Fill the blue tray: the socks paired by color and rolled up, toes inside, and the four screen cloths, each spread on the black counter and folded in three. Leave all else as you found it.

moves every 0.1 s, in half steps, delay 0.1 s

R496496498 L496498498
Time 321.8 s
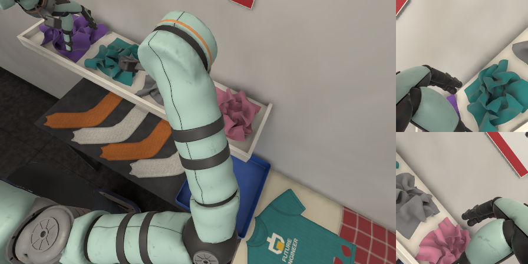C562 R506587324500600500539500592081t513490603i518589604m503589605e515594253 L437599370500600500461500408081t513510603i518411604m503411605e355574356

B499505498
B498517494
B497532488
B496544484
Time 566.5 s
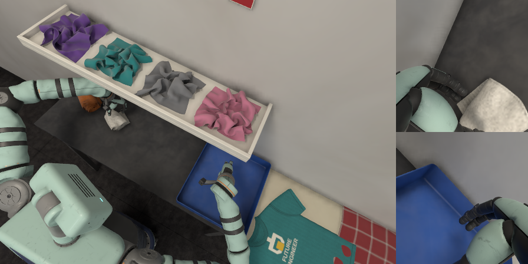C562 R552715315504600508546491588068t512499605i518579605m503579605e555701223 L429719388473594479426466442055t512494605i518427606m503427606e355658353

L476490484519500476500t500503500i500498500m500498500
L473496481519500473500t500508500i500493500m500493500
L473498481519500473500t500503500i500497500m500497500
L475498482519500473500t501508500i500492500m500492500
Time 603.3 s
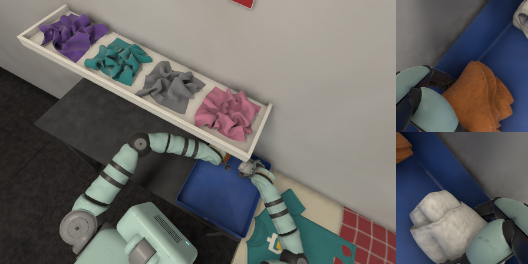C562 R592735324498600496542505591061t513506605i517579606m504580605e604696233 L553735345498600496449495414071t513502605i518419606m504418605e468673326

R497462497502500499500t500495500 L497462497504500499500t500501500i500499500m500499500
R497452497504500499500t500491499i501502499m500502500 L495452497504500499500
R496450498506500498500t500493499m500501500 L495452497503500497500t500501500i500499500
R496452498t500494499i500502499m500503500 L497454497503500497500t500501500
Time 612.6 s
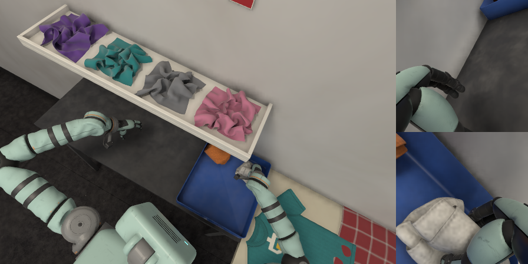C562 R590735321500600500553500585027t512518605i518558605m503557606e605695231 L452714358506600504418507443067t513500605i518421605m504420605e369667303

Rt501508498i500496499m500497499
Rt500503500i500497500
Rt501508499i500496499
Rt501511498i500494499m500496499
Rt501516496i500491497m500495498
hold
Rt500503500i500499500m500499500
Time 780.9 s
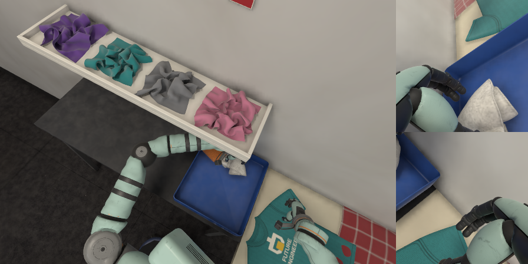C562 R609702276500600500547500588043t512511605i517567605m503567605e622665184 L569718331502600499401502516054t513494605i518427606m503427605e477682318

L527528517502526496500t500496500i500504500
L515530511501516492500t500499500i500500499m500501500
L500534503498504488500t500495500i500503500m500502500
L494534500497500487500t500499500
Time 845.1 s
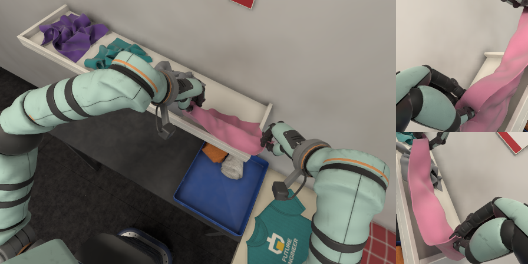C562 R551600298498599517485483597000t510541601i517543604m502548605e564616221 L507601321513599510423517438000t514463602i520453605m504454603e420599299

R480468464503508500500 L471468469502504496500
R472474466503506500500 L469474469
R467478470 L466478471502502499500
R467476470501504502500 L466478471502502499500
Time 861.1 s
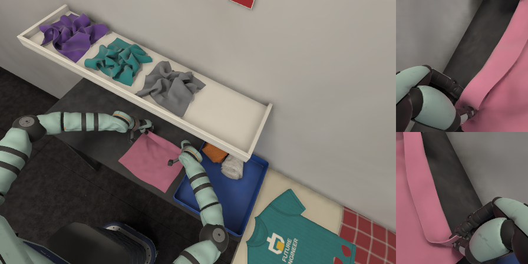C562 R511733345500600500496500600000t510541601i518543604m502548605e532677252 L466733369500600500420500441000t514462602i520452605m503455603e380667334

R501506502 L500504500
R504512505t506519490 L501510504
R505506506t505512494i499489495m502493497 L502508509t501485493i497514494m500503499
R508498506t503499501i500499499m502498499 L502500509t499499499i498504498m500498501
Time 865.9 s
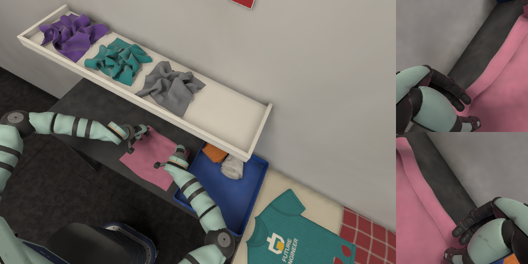C562 R505730340502600506522493597013t513527604i518553605m503552605e535675249 L464730361504600505432506427017t513475605i517445605m503446606e376663335

R507538518507500499500t500505498i500495499m500497499 L510538515506500495500t501489496i500507498m500504498
R507534515506500500500t500501500i500498500m500499500 L507534515505500496500t500498500i500502500m500502500
R509520516506500500500t500504499i500498499m500498499 L507520518505500496500t500497499i500501500m500501500
R511504519504500499500t501508498i500496499m500497499 L511504519t500492497i500505498m500503499
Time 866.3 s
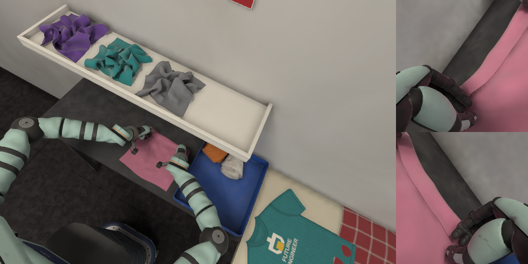C562 R507737344502600510522490597009t513529604i518550605m503550605e533680250 L466737365507600507432510427008t514469603i517449604m503449605e378669334

R511496519504500499500t500499500i500501500m500500501 L512496521503500497500t499502501i500500501m500500501
R511496519504500499500t500503499i500498500m500499500 L511496522503500497500t500499500i500501500m500501500
R511498522504500499500t499495502i500503501m500502501 L511496519503500497500t501495498i500503499m500502499e520500499
R511496522504500499500 L511496519505500496500t500504501i500499500m500499500e520500499
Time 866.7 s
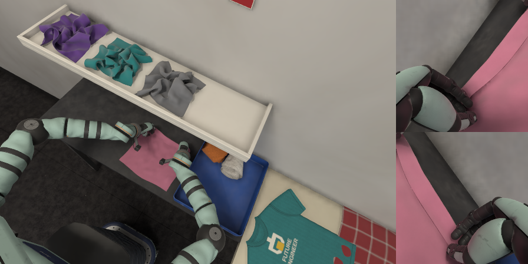C562 R510738349502599513522487597005t513531603i518549605m503549605e530681253 L469737371509599510433513427004t513467603i517451604m503450605e382670333

R512496521504500499500 L510498521i500498501m500499501
R511496519504500499500 L510496521503500497500
R511496519504500499500 L511496522503500497500
R512496521504502499500 L512496521503500497500
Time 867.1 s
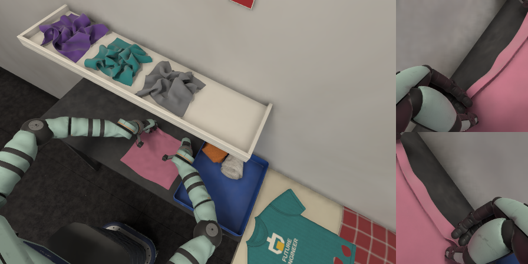C562 R513737355503599515522484596010t512528605i518551605m503550605e528681255 L472737376511599512433516428010t513471604i518449605m503449606e385670333

R511498522504500499500 L512498521503500497500
R511498522503500497500 L512498524503500497500
R512496524503500497500 L512496521503500497500
R512498524504500499500 L511496522503498497500
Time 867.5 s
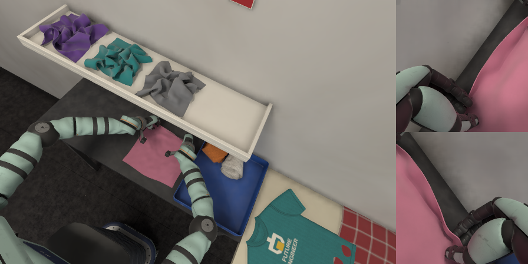C562 R516737360504598517521482596010t512528605i518551605m503550605e524680259 L475737381512598513433518428010t513472604i517449605m503449606e390671332

R512498521504500499500 L511498522503500497500
R511494517504500499500t500498500i500502500m500503500 L510494521503500497500t500503500i500498500m500498500
R508478506502500499500t500497500e493484511 L502476512
R506458495497502500500 L493456501498500501500i500497500m500497499
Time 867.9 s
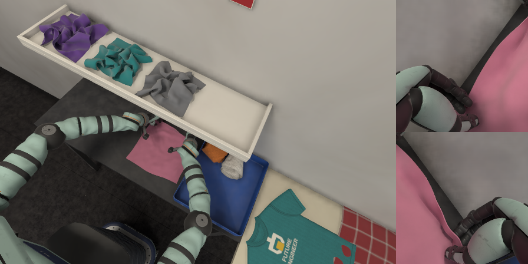C562 R518737364504598519521480596012t512527605i518552605m503552605e521680262 L477737386514598514433520428012t513473604i518449605m503448606e394672330

R504448489t500497500i500503500m500503500 L488448495497500503500t500503500i500497500m500497500
R501448483496500501500 L485450489498500504500i500497500m500497500
R492458462491498502500t500496500i500504500m500504500 L474458472495502507500t500504500i500496500m500496500e473462512
R484466443487496503500t500498500i500502500m500502500 L464466454489502509500
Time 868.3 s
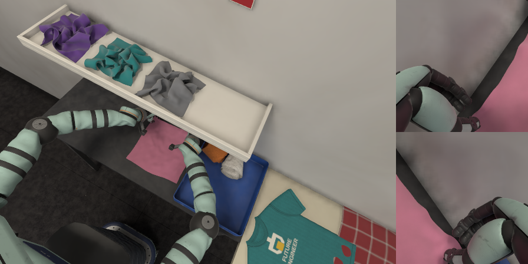C562 R518726360504599515522484596019t512524605i518555605m503555605e527673259 L473726384511599512432516428019t513477604i518445605m503444605e388663333

R479470434484496503500t501496500i500504500m500504500 L459470445488504510500t500504500i500496500m500496500
R477470433484496503500t501498500i500502500m500502500 L458470444489504512500
R476470434484496503500t500495500i500504500m500504500e529470476 L457470442488504513500t500504500i500496500m500496500
R476470434483496504500t500498500i500502500m500502500e523466478 L458472444486504512500
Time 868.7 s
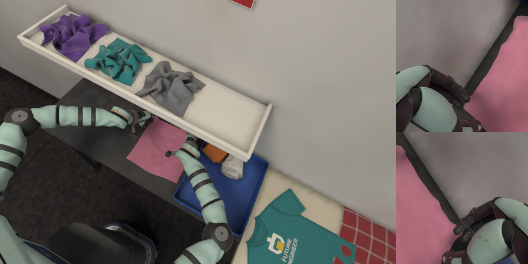C562 R514721348502600506519493598025t513521605i518558605m503558605e534670253 L466721373504600505430507429026t512480604i518441605m503441605e380657335

R479472434483496504500t500495500i500505500m500504500 L458472444486504512500t500504500i500496500m500496500
R479472434483496504500t500498500i500502500m500502500 L458470444488504513500i500498500m500498500
R476472434483496504500t500495500i500505500m500505500 L458472444488504513500t500504500i500496500m500496500
R477470436483496504500t500498500i500501500m500502500 L461472444489504512500i500498500m500498500
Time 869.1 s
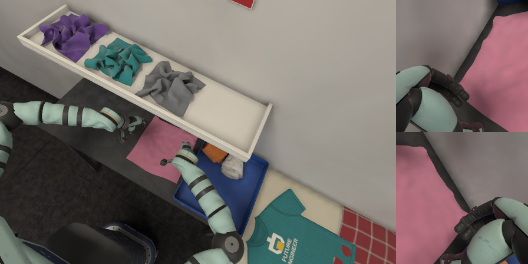C562 R510715333500600495517505598033t513517605i518562605m503562605e539663247 L456715361496600497428494431034t512484604i518437605m503437605e371649335

R479472434483496504500t500495500i500505500m500505500 L460472443489504512500t500505500i500496500m500496500
R480474439484496503500 L461474447488504510500
R486482462 L475484467491502508500
R493492485
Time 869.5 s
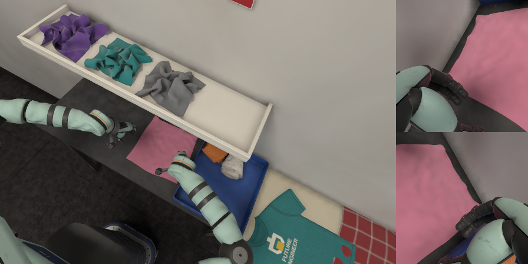C562 R505710320498599485514516598042t512512605i518566605m503567605e543656241 L448709350488599490427485433042t512488604i518434605m503433605e364643333

R499498498496500501500 L499498498
R500498500
R499496498500500500500
hold
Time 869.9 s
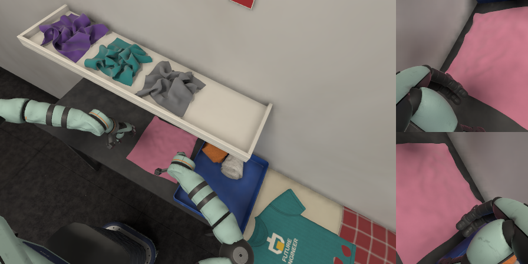C562 R505710320497598483513518598043t512512605i518567605m503567605e543655241 L448710350487598488427483434043t512489604i518433605m503433605e364642333

hold
R495520491504508499500t500501500i500498500m500498500 L503520485505492496500t501499500
R493546485510518497500t500503500m500497500 L505546472508482494500t501494500i500503500m500502500
R490554482513520497500t500505499m500499499 L506554466509480492500t500497500i500502500
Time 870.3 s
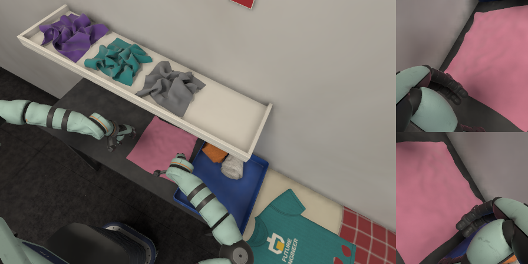C562 R504715318498599487520514597041t512512605i518566605m503566605e544658241 L448715347490599490432486428042t513488604i518434605m503433605e365645334

R490554482513520497500t501511498i500495499m500498499 L506554466509480492500t500495500i500503500
R490554482513522497500t500501500i500499500m500499500 L506552466509478492500t501486498i500509499m500505499e528536505
R490552482510520497500t501508499i500494500m500496500 L506550469509480492500t500500501i500501500m500501500e529538504
R493542488507512496500t500497501i500499501m500499501 L503542479508488494500t501492499i500506499m500504499e518534503
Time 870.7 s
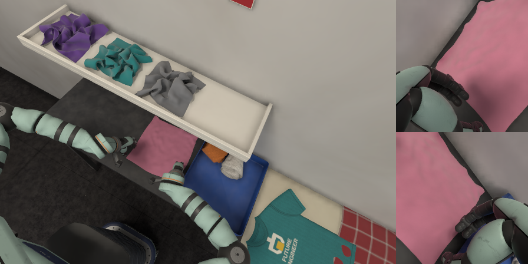C562 R502726315498600495534505594033t513519604i518563605m503564605e544665240 L450725341496600496442494419029t513479604i518439605m503437605e368650335

R496532495504506499500t500503500i500498500m500499500 L501534489505494496500t499505501i500498501m500501501
R497528497503502500500t500496501i500501500m500499500 L500530494
R499528496503500497500m500499500 L500528494503500497500
R499528496503502497500t500497500 L500526494503500497500t500503500i500499500
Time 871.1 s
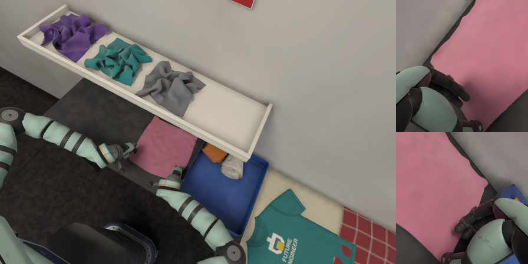C562 R502735314500600499538502593031t513518605i518562605m503562605e543672239 L451735339499600499445499416031t513482605i518438606m503438606e372658335

R497524497 L500524494502498499500
R497514497503500500500 L499514496502498499500
L499502498
hold
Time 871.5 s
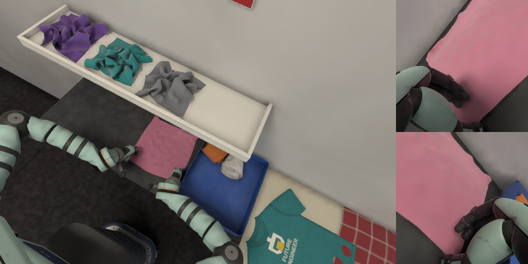C562 R502738314500600501539500592033t513517604i518562605m503562605e542675239 L451738338500600500446500416033t513483604i518438605m503438605e372662335

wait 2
Rt500501500 Lt500498500i500502500m500501500
Rt500507499i500496500m500498500 Lt500493499i500505499m500503499
Rt500502500i500498500 Lt500497500i500502500m500501500
Rt500505500i500497500 Lt500493499i500505499m500503499
Rt501511497i500492498m500496499 Lt500502500i500499500m500500501
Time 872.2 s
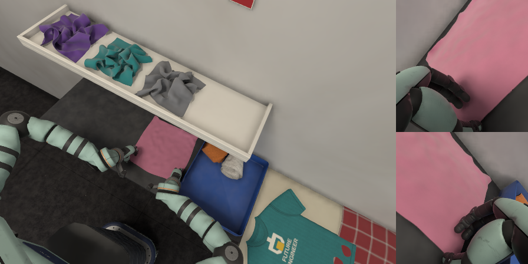C562 R502738314500600501539499592028t513520604i518560605m503561605e542675239 L451738338500600500446500416026t513479604i518441605m503440605e372662335

Rt500501500i500499500m500500501
Rt500506499i500495499m500497500 Lt500502500i500499500m500499500
Rt499494502i500503501m500501501 Lt501493499i500504499m500502499
Rt500503500i500497500m500499500 Lt501485497i500510498m500504499
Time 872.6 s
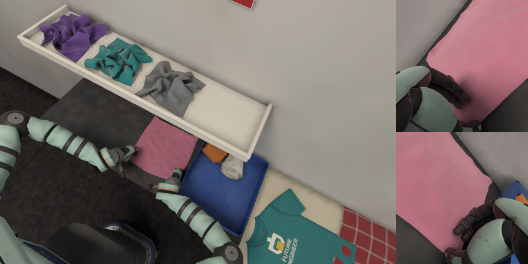C562 R502738314500600501539500592021t513525603i518557604m503559605e542675239 L451738338500600500446500416027t513480604i518441605m503441605e372662335

Rt501510497i499493498m500496499 Lt502479494i500513497m500507498
Rt502520493i499487496m500493498 Lt502477491i499515495m500509498
Rt502519493i499488496m500493498 Lt502484493i499511496
Rt502518492i500488496m500493498 Lt501486494i499511496m501506498
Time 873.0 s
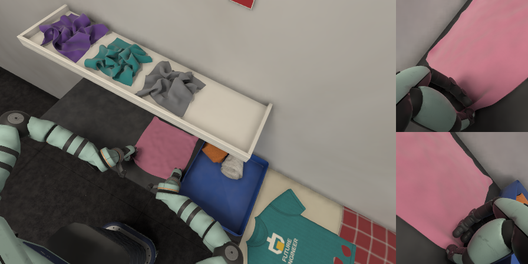C562 R502738314500600500539500592007t514533601i517550603m503555604e542675239 L451738338500600500446500416002t514464600i518451603m503447603e372662335

Rt501514494m500495499 Lt502487495i500511497m501504499
Rt502515493i500488496m500495499 Lt502484493i500514495m500504499
Rt502516492i499486495m500496499 Lm500504499
Rt502516491i499485494m500496499 Lt502482491i499516494m500505499
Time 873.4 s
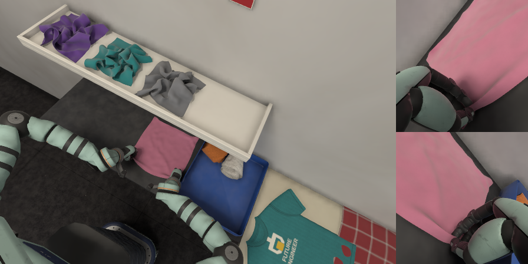C562 R502738314500600500539500592000t514539600i518549603m503547602e542675239 L451738338500600500446500416000t514463601i518451604m504452602e372662335

Rt502517491i499484494m501496499 Lt502482491i499517493m500505499
Rt502518491m501496499 Lt502481490m500505498
Ri498484493 Lt503480490i498518492m500506498
Rt502518491m500495499 Li494514494
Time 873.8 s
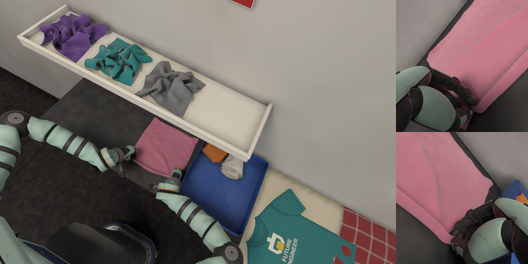C562 R502738314500600500539500592000t514540600i522546604m504547602e542675239 L451738338500600500446500416000t513460600i522456603m503453603e372662335

Rm500494498
Rt501518491i492488495 Lt504482490i496515492m501507497
Rt501518490i492487494m500493497 Lt504481490i495515493m501508497
hold
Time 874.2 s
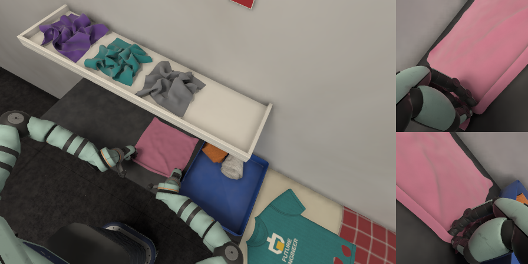C562 R502738314500600500538500592000t514541600i521546604m504546603e542675239 L451738338500600500446500416000t513460601i521455604m504453603e372662335

Ri498482492
R500496497 L496494498t505481489i498518491
R498488494 L493488498t505480489m500509496
R496482493t505518490e503486503 L493482498
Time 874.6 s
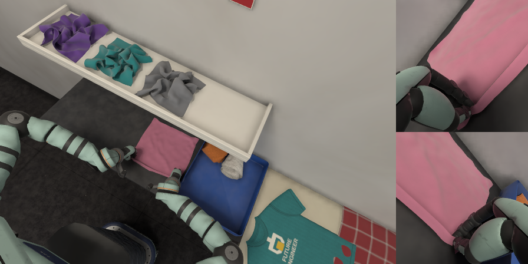C562 R501738314499600500539500592000t512541600i516547605m503546603e542675239 L451738338500600500446500416000t511460601i518453605m504453604e372661335

R496480493i500481491m501493497 L492480496
R498484491 L493484495i499520490
hold
R500496497t503519489
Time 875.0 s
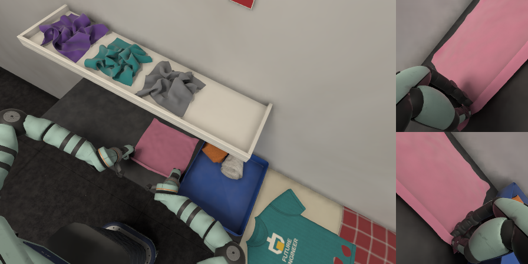C562 R501735313500600500538500592000t514541601i519547605m504546604e543673239 L450735338500600500446500416000t511460601i518453605m504453605e371659335

Lm500510495
hold
R499496496 L496496498
R491496489 L489498491t505479488
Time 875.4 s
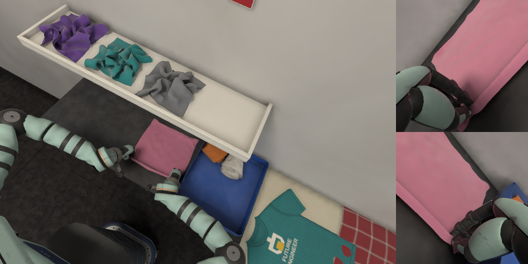C562 R500735313499600500538500592000t514541601i520547605m504546604e543672239 L450735338500600500446500416000t511460601i519453605m502454604e371659335

R482498481 L480498483
R478500477 L476498481
R478500477 L478498480
R478500477 L478500480
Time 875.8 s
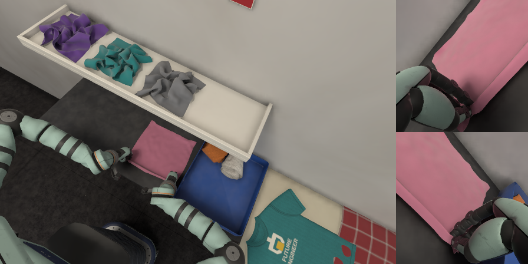C562 R496735309500600500538500592000t514541601i520547605m504546604e543674239 L446735334500600500446500416000t511460601i519454605m502454604e368660335

R479498478 L477500482
R486498486 L484498487
hold
hold
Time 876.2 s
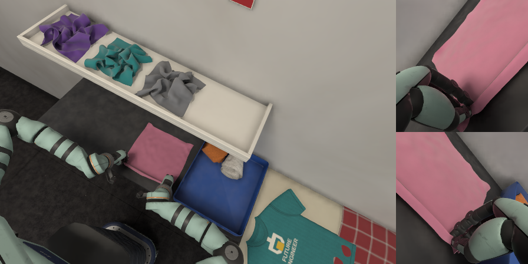C562 R493735306500600500538500592000t514541601i520547605m504546604e542675239 L443735331500600500446500416000t511460601i519454605m502454604e366660335

hold
R504488502496502501500 L501488504495500504500
R506478508490502503500 L503480510492500506500e508472501
R506476510488502505500 L504476515490498506500
R507476512488502505500m500492496 L504476515490498506500
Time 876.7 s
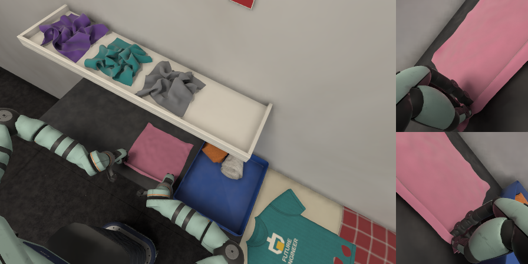C562 R494733307498600496539505592000t514541601i520547605m504546604e542671241 L443733333497600496446495416000t511460601i519454605m502454604e367655335

R507476512488500505500 L503476513490498506500
R507476512488500505500 L504476515490498506500
R511482517487502506500 L507480520486498509500
R515486524482502507500 L511486525483498511500
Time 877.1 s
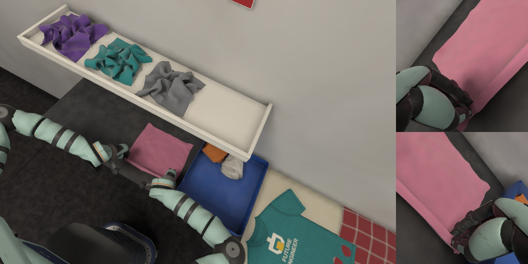C562 R495729310495599488539513591000t514541601i520547605m503545604e542668242 L445729335493599489448487416000t511460601i519454605m502454604e368652335

R516488526481502508500 L513488528483498511500
R518490527481502508500 L514488530483500511500
R518490527481502508500 L514490530481500511500m502509496
R516490526481502508500 L513492528481498511500
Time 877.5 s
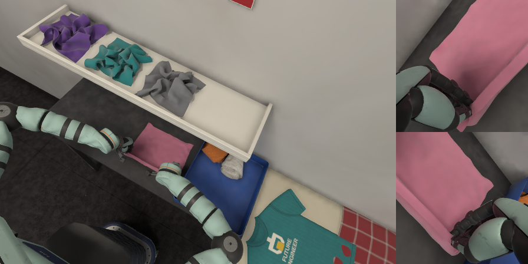C562 R498727315488596474539528587000t514541601i520547605m503545604e539665247 L447727341485596476450472418000t511459601i519454605m502454604e372650335

R513498525481500508500 L513498528483498511500
R513506525484500509500i496481491 L512506527485500510500i497520490
R515510524484500509500 L512510527485500510500
R515512524482500507500t503519489 L512512527485500510500
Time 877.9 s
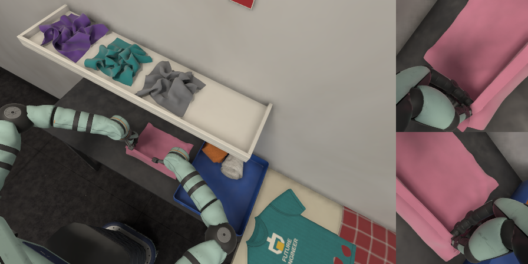C562 R501728322481589459537545581000t514541601i520547605m503545604e533666254 L451727348477589461454455423000t512460601i519454605m503454605e382652335

R515512524482500507500 L512512527484500509500
R515512524484500506500 L512512524484500509500
R511512517488500505500 L507512518490500506500
R508514509494500502500 L503514510495500504500
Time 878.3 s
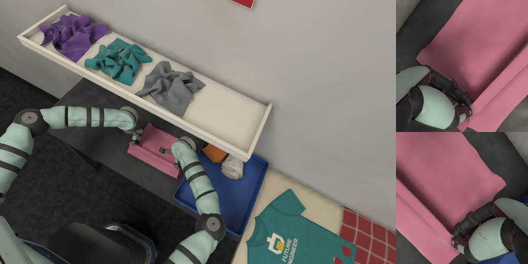C562 R504731327476582448534557574000t513541601i520547605m503545604e526668261 L454730353471582450458443430000t512460601i519454605m503454605e390658333

R505514506497500500500 L503514510497500503500
R506514508497500500500 L503514510497500503500
R506514508496500501500 L503516510497500503500
R506514508 L502516509
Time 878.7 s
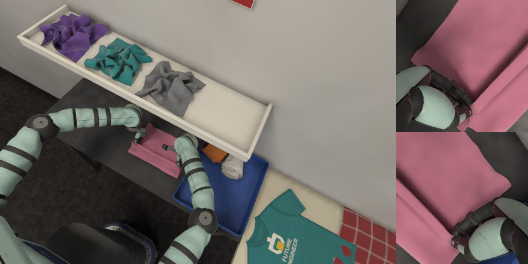C562 R505734329475580445533560573000t513542601i520547605m503545604e522670263 L455734355469580448459440431000t512460601i519454605m503454605e394661332

R504508502 L500508506498500501500
R502500496500500500500
L497496497
hold
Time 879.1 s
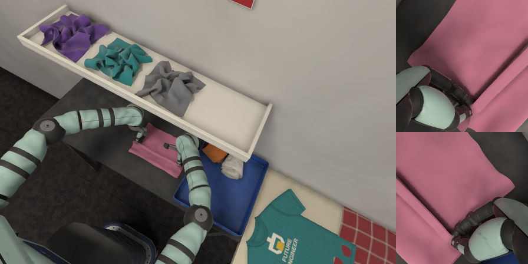C562 R506736330474579444533562572000t513542601i520547605m503545604e520672265 L456736357469578446460438433000t512460601i519454605m503454605e397664331

R500498497
hold
hold
hold
